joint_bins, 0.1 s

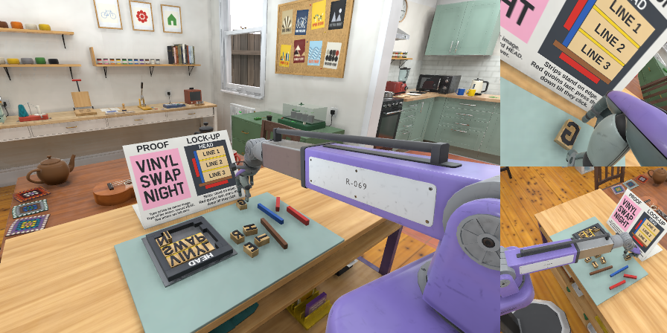R joints -1 80 178 0 -52 1, 778 25 58, -16 0 -99, 99 0 -16, 27, tips 15 16 122, 15 80 123, 6 36 87, -9 31 78, -18 32 70. Torso joints 708. Base. Camera -33 394 550, 83 -41 -38, -43 -90 1

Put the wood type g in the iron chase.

128 126 129 128 130 128 74 128 128 128 128 128 128 128 128 128 128 128 128 128 128 128 128 128 128 128
